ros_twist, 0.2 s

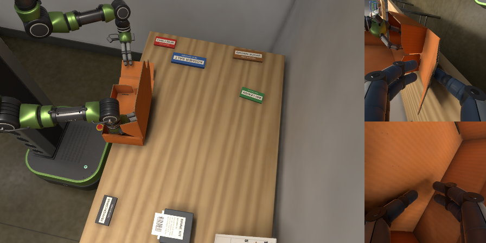R 498 -23 29, 39 46 -79, 50 62 61, 24, tips 0 -21 145, 12 21 147, -12 21 147. L 392 259 70, 30 -82 -50, -17 47 -87, 24, tips 0 21 144, 12 -21 146, -12 -20 146. Base. Camera 783 -508 1200, -6 42 -91, 98 21 2

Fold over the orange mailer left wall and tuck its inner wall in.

right_twist: {linear: {x: 0.000, y: 0.000, z: 0.000}, angular: {x: 0.00, y: 0.00, z: 0.00}}
right_gripper: {position: 0.058}
right_thumb: {thumb_x: 0.000, thumb_y: 0.000, thumb_z: 0.000}
right_index: {index_x: 0.000, index_y: 0.000, index_z: 0.000}
right_middle: {middle_x: 0.000, middle_y: 0.000, middle_z: 0.000}
left_twist: {linear: {x: 0.057, y: -0.086, z: 0.153}, angular: {x: -0.03, y: -0.01, z: -0.45}}
left_gripper: {position: 0.000}
left_thumb: {thumb_x: 0.000, thumb_y: -0.056, thumb_z: -0.024}
left_index: {index_x: 0.000, index_y: 0.037, index_z: -0.013}
left_middle: {middle_x: 0.000, middle_y: 0.043, middle_z: -0.013}
cmd_vel: {linear: {x: 0.000, y: 0.000}, angular: {z: 0.00}}
